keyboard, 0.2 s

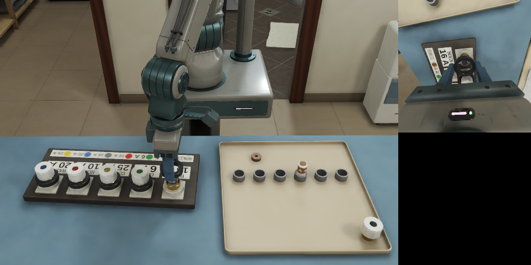R -67 608 621, -1 100 -1, -8 -1 -100, 50. Base. Camera 710, -1 64 77, 100 1 0

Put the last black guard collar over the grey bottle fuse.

> d1 f8 w1 k3 x10
